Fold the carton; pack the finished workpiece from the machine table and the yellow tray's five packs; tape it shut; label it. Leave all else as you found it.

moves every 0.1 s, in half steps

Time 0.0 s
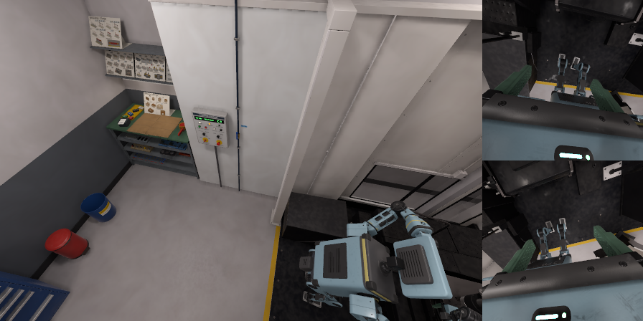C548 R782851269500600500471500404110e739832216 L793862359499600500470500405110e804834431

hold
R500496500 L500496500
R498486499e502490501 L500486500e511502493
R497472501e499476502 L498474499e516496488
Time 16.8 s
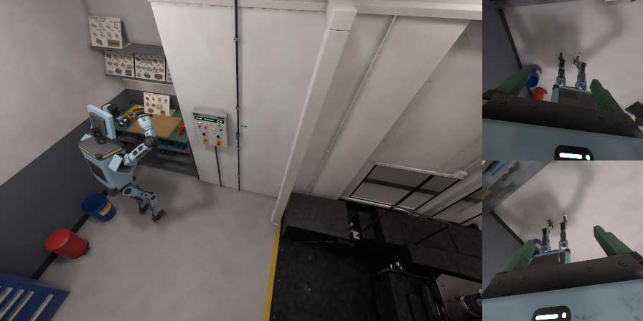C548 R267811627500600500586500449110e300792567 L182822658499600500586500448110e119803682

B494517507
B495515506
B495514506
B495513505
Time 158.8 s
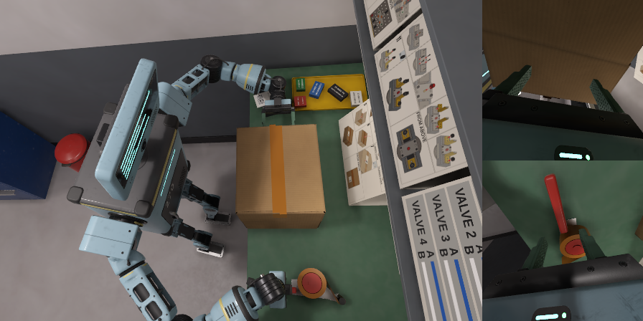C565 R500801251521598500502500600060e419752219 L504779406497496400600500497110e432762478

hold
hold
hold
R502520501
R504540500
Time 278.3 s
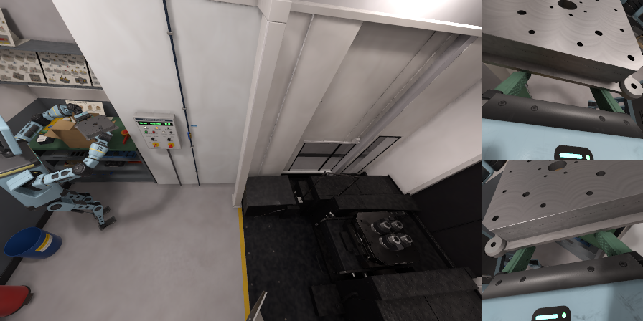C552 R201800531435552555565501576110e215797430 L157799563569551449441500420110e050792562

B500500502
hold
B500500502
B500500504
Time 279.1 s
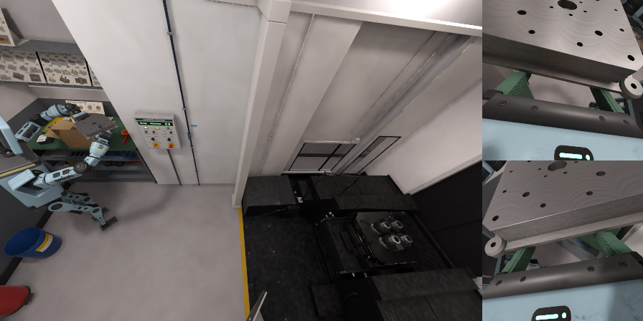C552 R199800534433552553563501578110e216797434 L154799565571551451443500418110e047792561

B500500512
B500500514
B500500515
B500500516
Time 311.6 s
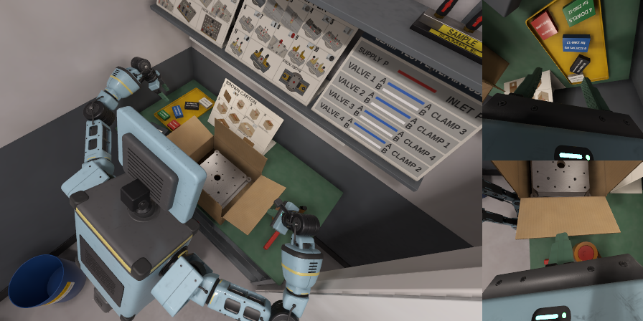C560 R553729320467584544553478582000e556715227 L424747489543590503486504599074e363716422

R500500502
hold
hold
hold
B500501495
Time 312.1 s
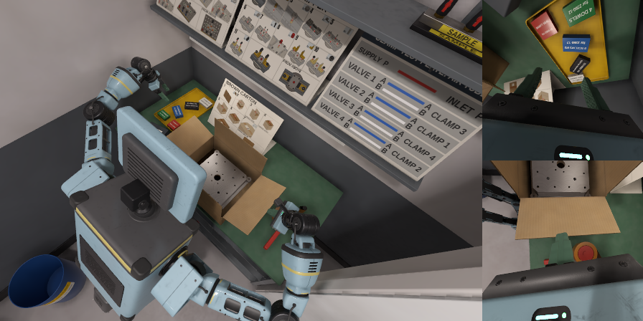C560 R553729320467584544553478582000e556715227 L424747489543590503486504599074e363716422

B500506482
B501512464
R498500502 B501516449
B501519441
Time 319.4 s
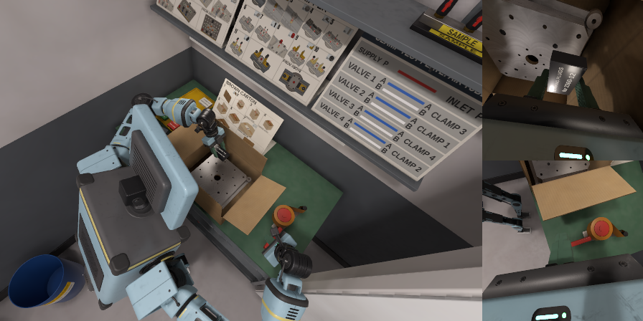C560 R549729294480584551573478565000e528715204 L502756400532590472565500576048e409717439

L576536436e581510477
L571532441e575510475
L560540449e564514474
L548538459
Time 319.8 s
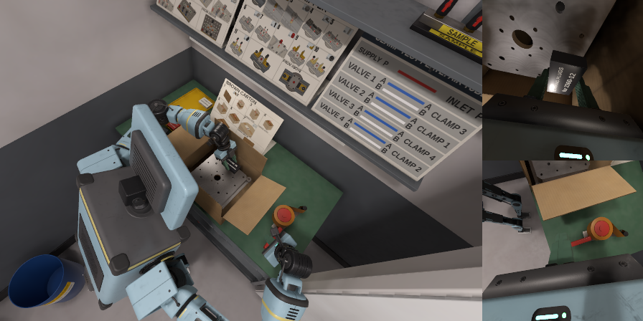C560 R549729294480584551573478565000e528715204 L517764387533590472565500576048e426719434

L534542472
L521546482
L512542490
L507528495
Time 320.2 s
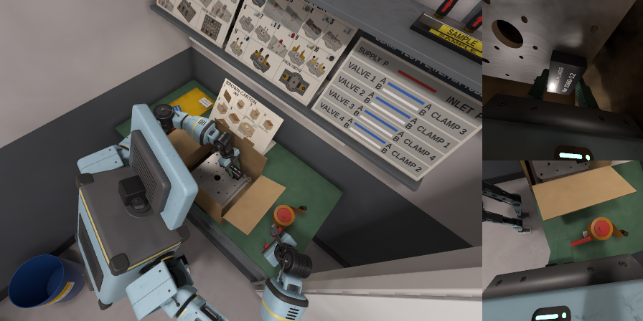C560 R549729294480584551573478565000e528715204 L521773384533590472565500576048e432724431

hold
hold
hold
L500506500500500500512
hold
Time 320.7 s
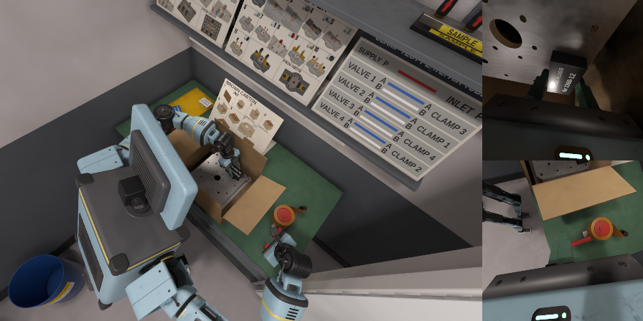C560 R549729294480584551573478565000e528715204 L521773384533590472565500576056e432724431

hold
hold
L496494503
L488468512
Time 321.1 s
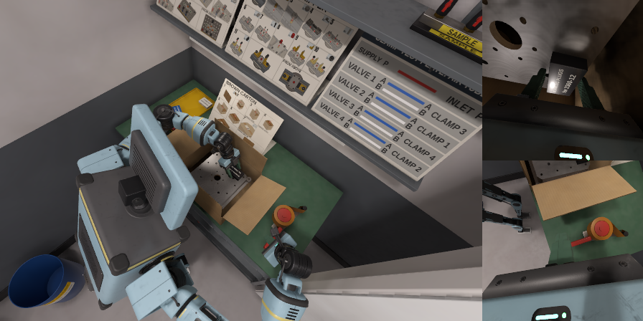C560 R549729294480584551573478565000e528715204 L521773384533590472565500576060e432724431

L476440523
L459434534
L447444544
L436454554500500502500
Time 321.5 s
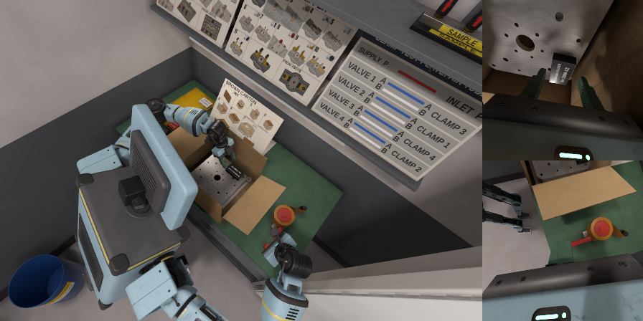C560 R549729294480584551573478565000e528715204 L511759392533590472565500576060e423719435

L429462559e423482526
L426466564502500502500e417484523
L422466567e420488516
L422466567501502504500
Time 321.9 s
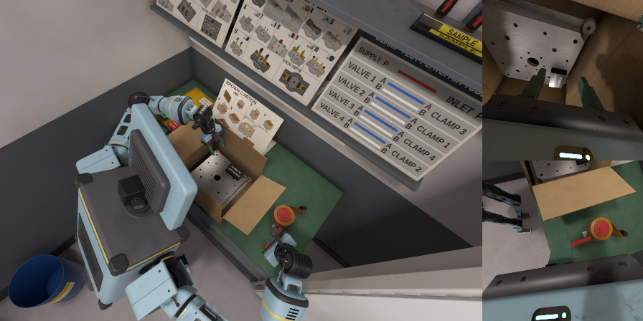C560 R549729294480584551573478565000e528714203 L495751406533591473565499576060e405716440

L424472566501502504500
L426470566503502504500
L425466568503504504500
L425468572503504506500
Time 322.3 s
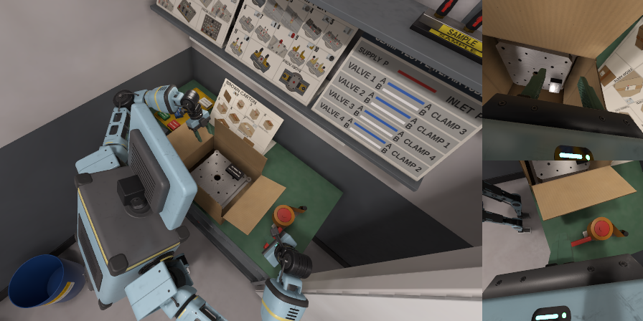C560 R549729294480584551573478565000e528714203 L481746419530592474566500575060e389715441

L428472574503506508514
L432474577505508505500
L437480580505510505500
L442488583505512505500
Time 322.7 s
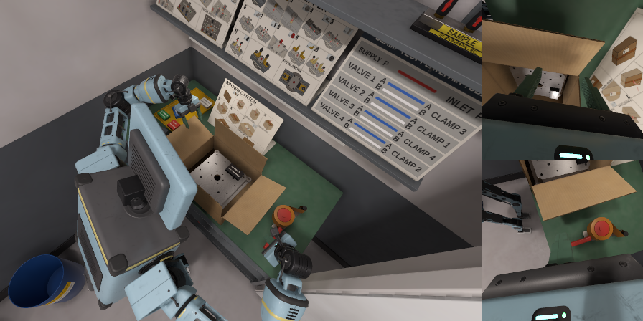C560 R549729294480584551573478565000e528714203 L464739438525594475571500570074e379715440

L447498589505512507500
L452508594505514507500e492498499
L454516594505516505500e498496502
L455526589505516505500
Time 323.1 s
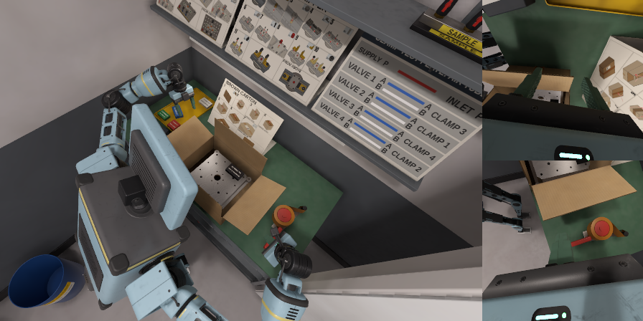C560 R549729294480584551573478565000e528715203 L454742458519595475579500562074e377715440

L456536585505514503500
L458548583505514503500
L457558579505514503500
L456562575505514503500
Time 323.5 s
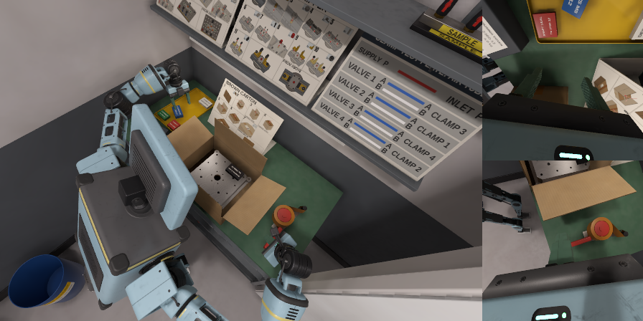C560 R549729294480584551573478565000e528715204 L444752476515596476585500553074e378718440

L456566573505512503500
L456566573505512503500
L456566573505514503500
L460562570504514501500
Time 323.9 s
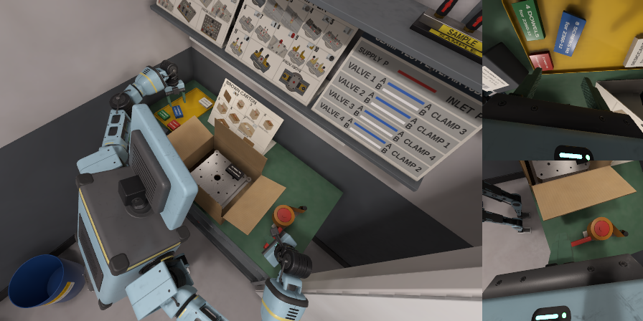C560 R549729294480584551573478565000e528715204 L435766491511597477590500544074e383721441

L463560566504512501500
L475542545
L491518520502502502500
hold
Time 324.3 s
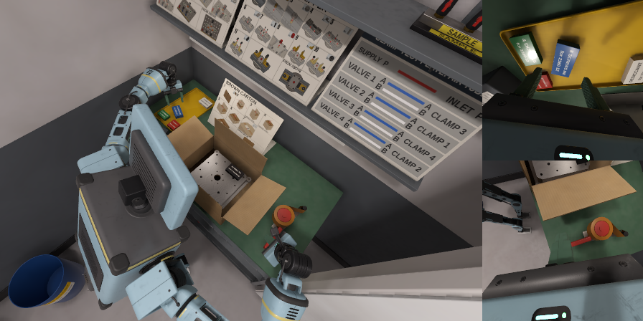C560 R549729294480584551573478565000e528715204 L431773499510597477591500540074e392723441

hold
L503528495
L505556491500502502500
L504566489
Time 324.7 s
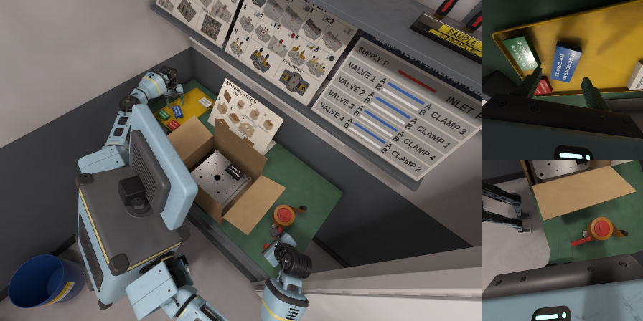C560 R549729294480584551573478565000e528715204 L431781498509597477592501540074e391726441

L506558491
L505552491
L503546493
L502528498
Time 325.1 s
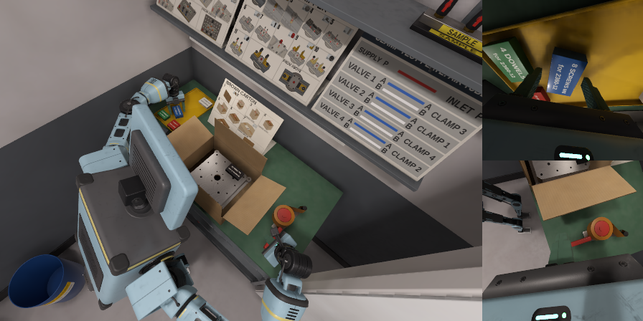C560 R549729294480584551573478565000e528715204 L432792496509597477592501540074e390731441

hold
hold
L500498500502500500464
hold
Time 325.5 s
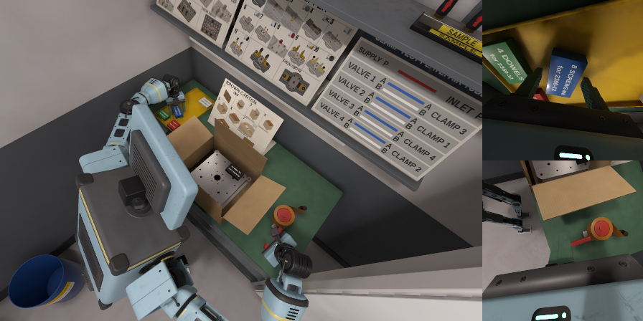C560 R549729294480584551573478565000e528715204 L432792496509597478592500540065e389731441

hold
hold
hold
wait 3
L496456501e490474500
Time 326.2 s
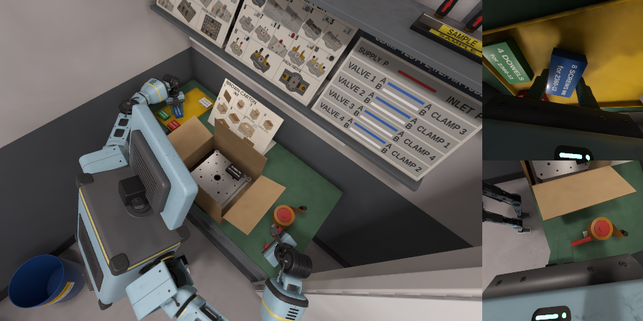C560 R549729294480584551573478565000e528715204 L432792496509597478592500540050e389731441

L494410499500498500500
L493390493500494498500
L495396485498492498500
L499404474498490500500
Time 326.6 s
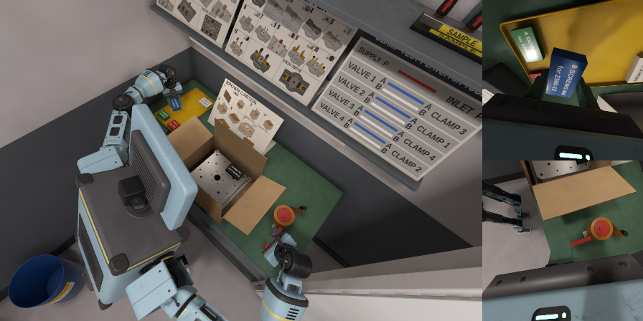C560 R549729294480584551573478565000e528715204 L431771495511597479590500543050e384722441

L507414460500490500500
L520426444500490500500
L530438430498490500500
L541446420498490500500
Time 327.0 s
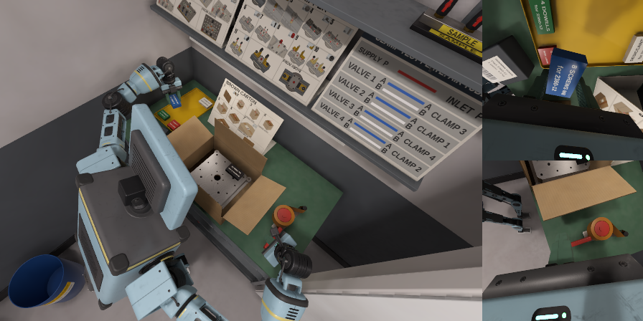C560 R549729294480584551573478565000e528715203 L434755483511597480587500550050e376718440

L546452415500488498500
L545456411500488498500
L543458409498488498500e487488498
L540464406498488498500
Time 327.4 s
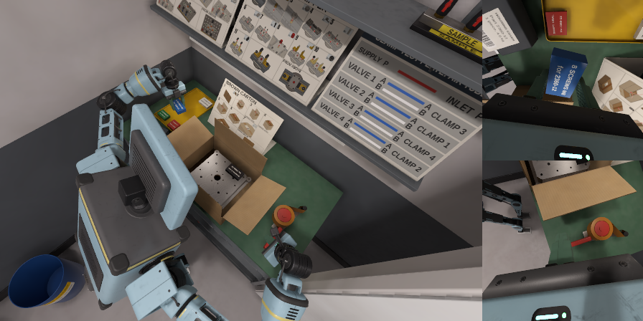C560 R549729294480584551573478565000e528715203 L443745464513597481582500558050e372717439

L538470404498488498500
L533478401498486498500
L532484397498486498500
L532492395498486500500
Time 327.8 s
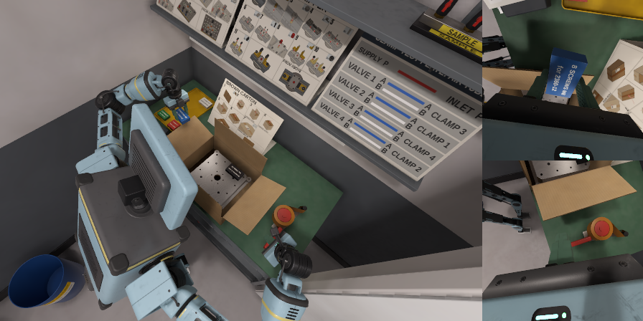C560 R549729294480584551573478565000e528715203 L449740445515597482576500565050e371716438

Re498500500 L533496399498488500500e514490501
L541504401498488498500e525488504
L550512406498490498500e540490507
L558522413500492500500e556490508
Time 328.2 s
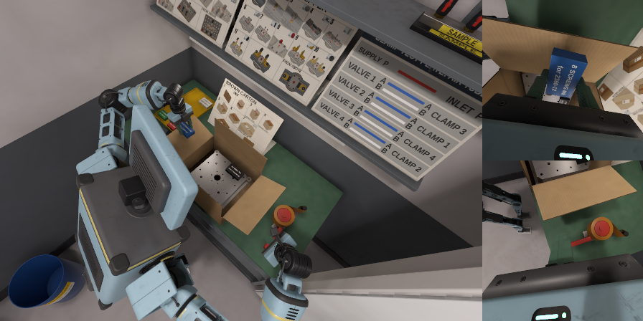C560 R549729294480584551573478565000e528715204 L458741421517597484569500572050e376714439

L565528417500492500500e567492508
L571532418498494498500e576492505
L573532422498496498500
L576532427
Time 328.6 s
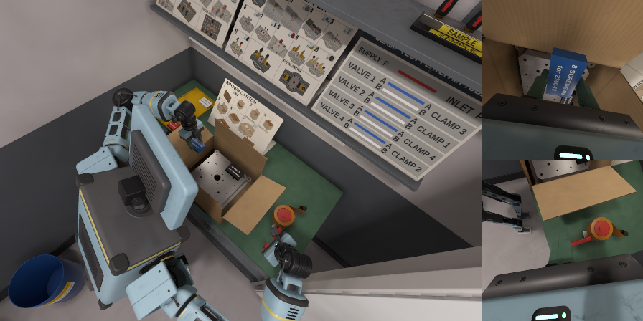C560 R549729294480584551573478565000e528715203 L472748404518597484566500575050e392712441

L577534429500498498500
L579534431
L579536431e596498479
L580536433
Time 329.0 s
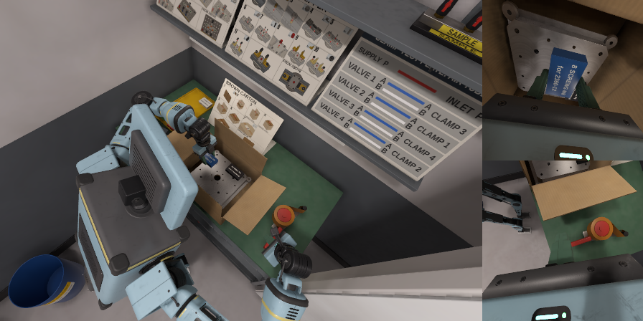C560 R549729294480584551573478565000e528715203 L489755389518597484565500576050e413712438

L580534435
L574536438
L566538446
L552540458
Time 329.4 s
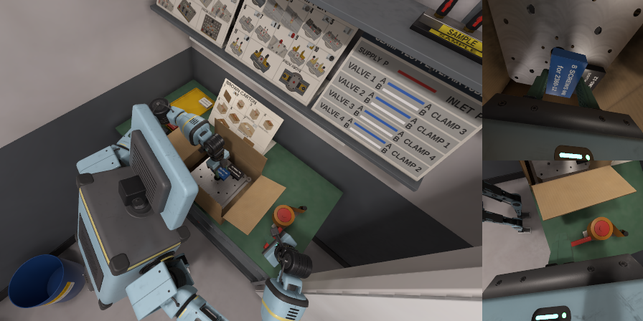C560 R549729294480584551573478565000e528715203 L504763376518597484565500576050e432715430

L536542471
L523544482
L514544489
L507528495
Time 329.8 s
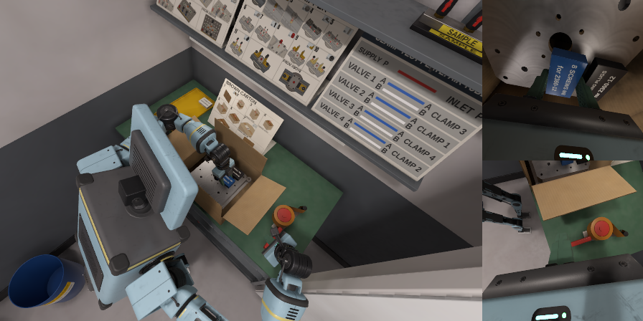C560 R549729294480584551573478565000e528715203 L510773371518597484565500576050e438720427

hold
hold
L500508498500500500510
hold
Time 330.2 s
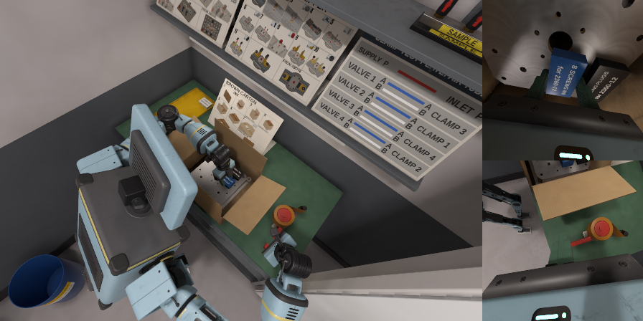C560 R549729294480584551573478565000e528715203 L510773371518597484565500576056e439720427

hold
hold
L499494504
L488468512
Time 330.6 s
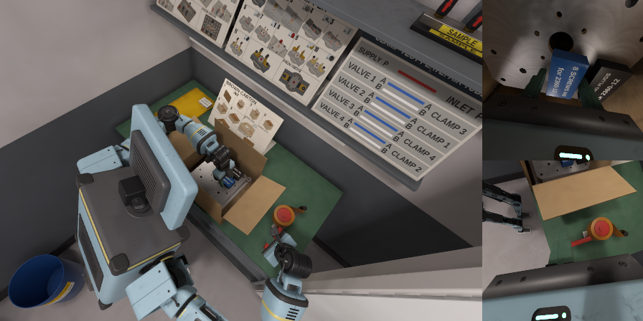C560 R549729294480584551573478565000e528715203 L510774371518597484565500576060e439720427

L474440523e472462515
L457434534500500502500
L445444546
L435454556500500502500
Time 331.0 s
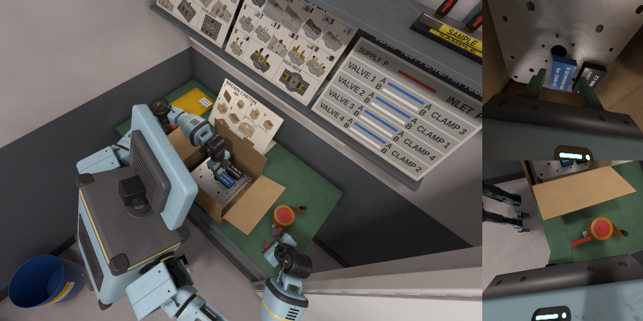C560 R549729294480584551573478565000e528715203 L503762377518597485565500576060e429713432

L428462562
L422466567502500502500
L422468567503500504500
L421466569e406494521
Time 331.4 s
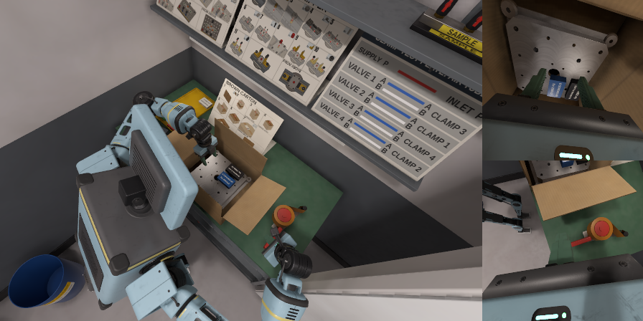C560 R549729294480584551573478565000e528715203 L488754390517597486565499576060e410712438

L421468569501500504500e407492514
L421468571503500504500
L423468571503500506500
L425468572503500506500
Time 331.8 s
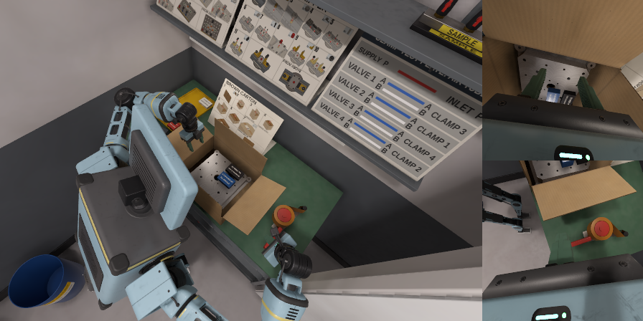C560 R549729294480584551573478565000e528715203 L471747405516598487565500576060e390712441

L428470576505500505509
L431476579505500507500
L433482583505500507500
L437492588505500507500e445506489
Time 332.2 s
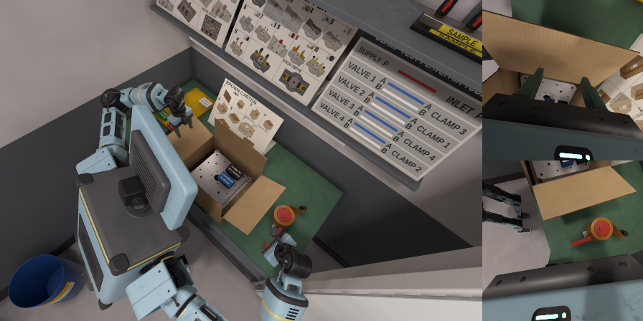C560 R549729294480584551573478565000e528715203 L455741422512599490565500576069e375714439

L441500594505500507500
L446510595505500505500
L447520593505500505500
L449530588505500505500
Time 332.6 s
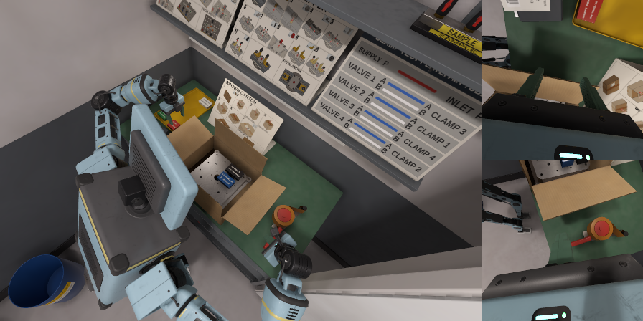C560 R549729294480584551573478565000e528715203 L443742442508599493565500576069e366716437

L448540582503502506500
L445550579503502506500
L445556577
L446560575504500501500
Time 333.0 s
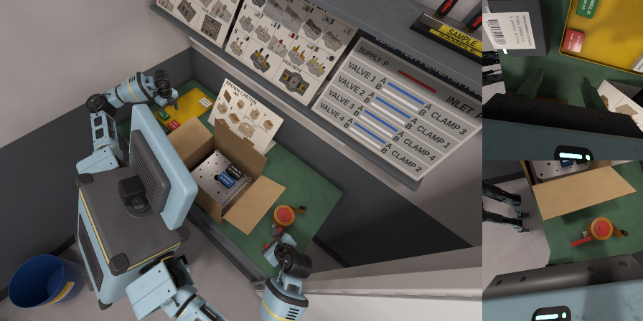C560 R549729294480584551573478565000e528715203 L430752462505600495566501575069e359720435

L446560573505500503500
L446560571
L447560570502500502500
L446560573503500504500
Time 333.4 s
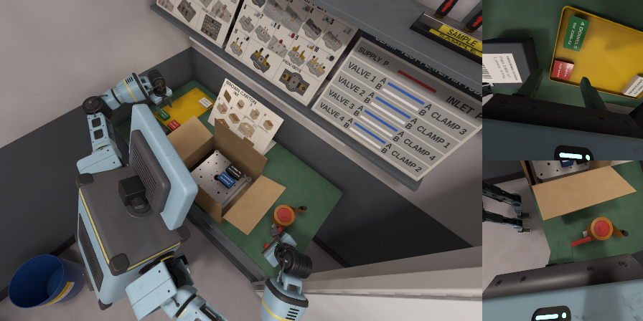C560 R549729294480584551573478565000e528715203 L419765477504600496566500575069e355722433

L449556568
L469536542502500502500
hold
hold
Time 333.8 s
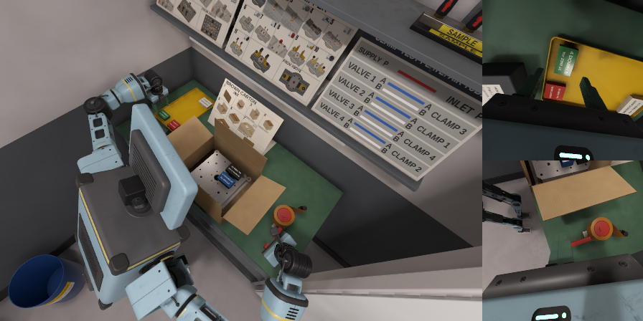C560 R549729294480584551573478565000e528715203 L412774487502600497566501575069e356723434

L502498500
L500504502502500500488
L501530504
L499556506
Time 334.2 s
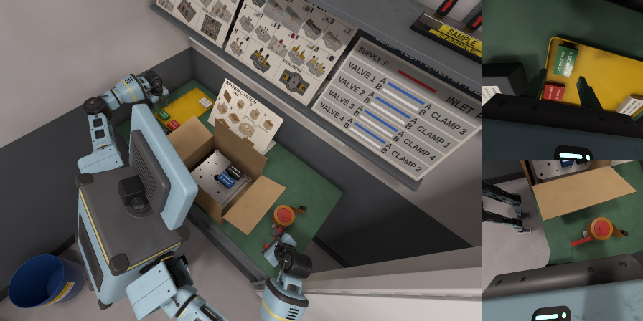C560 R549729294480584551573478565000e528715203 L412776487502600498566500575057e356723433

L499564506
L501560506
L502554502500502500500
L502548498
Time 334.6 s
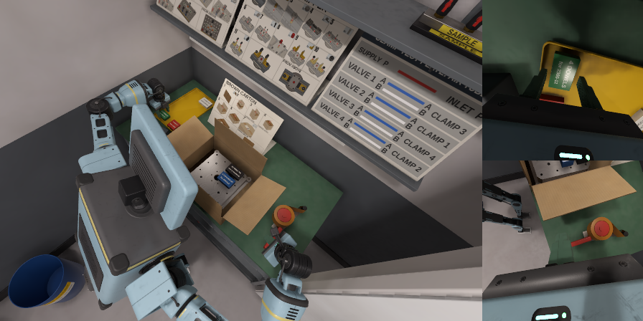C560 R549729294480584551573478565000e528715203 L412788488502600498566500575057e357725434

L502528498
L502508500
hold
L500500500500500500476
